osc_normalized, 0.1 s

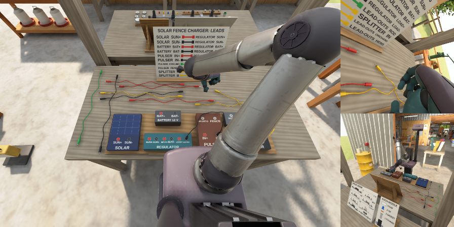R 485 -60 1037, -23 -33 -92, 82 -57 -1, 13, tips 17 27 107, 17 67 108, 6 44 74, -10 40 66, -22 39 59. Base. Head 0 62. Camera 7 154 1642, 47 0 -88, 0 -100 0

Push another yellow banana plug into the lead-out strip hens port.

[0.086, -0.145, -0.009, 0.072, -0.047, 0.012, 0.74, 0.000, 0.000, 0.000, 0.000, 0.000, 0.000, 0.000, 0.000, 0.000, 0.000, 0.000, 0.000, 0.000, 0.000, 0.000, 0.000, 0.000, 0.000, 0.000, 0.000]
